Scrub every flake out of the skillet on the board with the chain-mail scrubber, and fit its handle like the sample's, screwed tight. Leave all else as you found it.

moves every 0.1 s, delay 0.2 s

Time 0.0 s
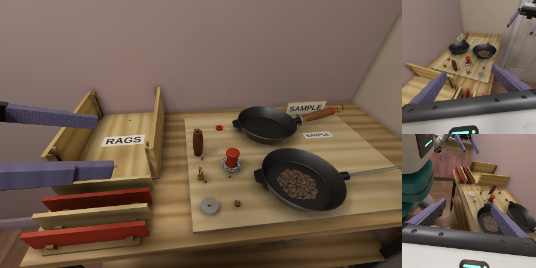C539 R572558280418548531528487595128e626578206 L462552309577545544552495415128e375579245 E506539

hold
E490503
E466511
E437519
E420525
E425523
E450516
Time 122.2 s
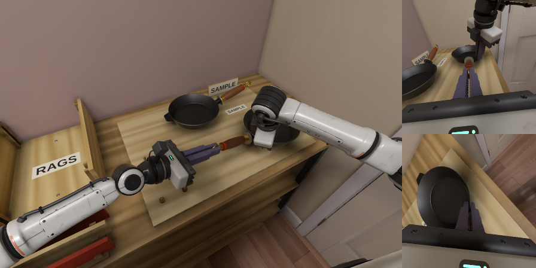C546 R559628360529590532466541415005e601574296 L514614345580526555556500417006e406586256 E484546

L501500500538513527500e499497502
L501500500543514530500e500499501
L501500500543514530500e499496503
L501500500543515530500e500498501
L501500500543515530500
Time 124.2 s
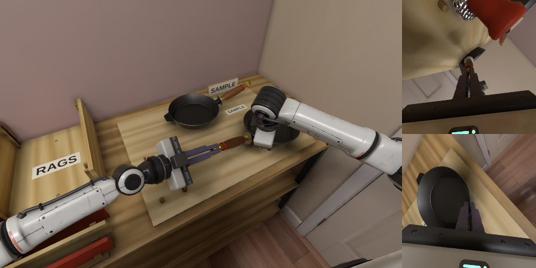C546 R559628360529590532466541415005e601574296 L514615345580526554477430568006e406584258 E484546

L501499500543514530500e501501500
L501499500543515530500e500499502
L501500500535512525500
L501500500518506513500
hold
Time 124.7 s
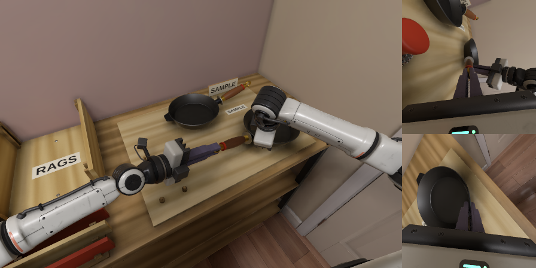C546 R559628360529590532466541415005e601574296 L514614345579526555533406497006e405583258 E484546

hold
L501500500514505510500e499495504
L502499500529510520500e496481513
L501500500535512525500e495472518
L501499500538513527500
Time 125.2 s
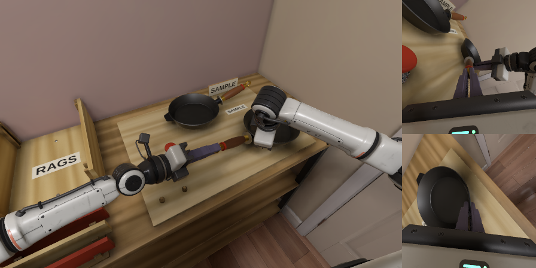C546 R559628360529590532466541415005e601574296 L514614345579526555548417470006e404579261 E484546

L502499500540514528500
L502500500540514528500
L502500500540514528500
L502500499540514528500
L502500499541514528500
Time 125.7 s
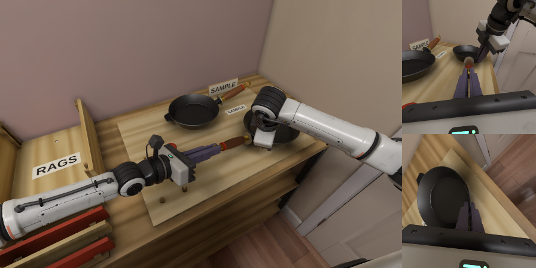C546 R559628360529590532466541415005e601574296 L514614345580526555558493419006e404575264 E484546

L502500499541514528500
L502500499540514528500
L502500499540514528500
L502500499540514528500
L502501499541514528500
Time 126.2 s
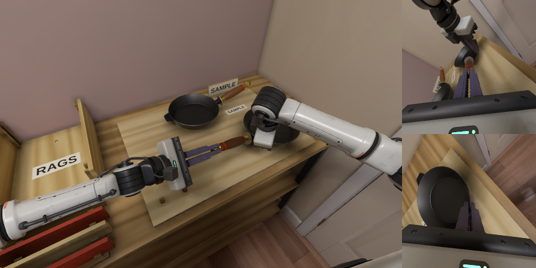C546 R559628360529590532466541415005e601574296 L514615345580526555518576438006e404575263 E484546

L502501500541514529500
L502501500541514529500
L501501500531511522500
L501500500515506511500
hold
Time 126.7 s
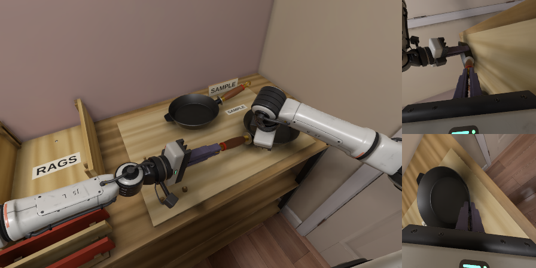C546 R559628360529590532466541415005e601574296 L514615345580526555468595502006e404575263 E484546

hold
L502500499513505509500
L502501499521508515500
L502501499517506512500
hold
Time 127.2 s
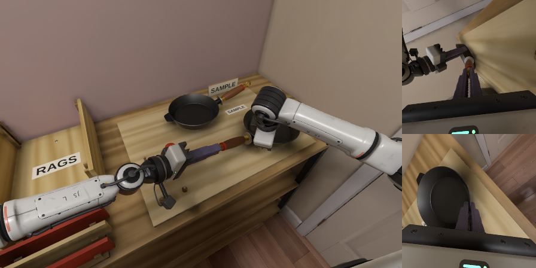C546 R559628360529590532466541415005e601574296 L514615345580526555458589518007e404575263 E484546

hold
hold
L501500500504502503540
L501500500504502503540
L502500499503502503540
L502500499503502503540
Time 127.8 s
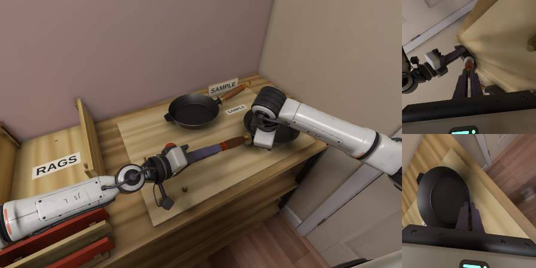C546 R559628360529590532466541415005e601574296 L514615345580526554456587523007e404576263 E484546

L501500500503501502540
L499500501502500501523
L499500501
hold
L495499497
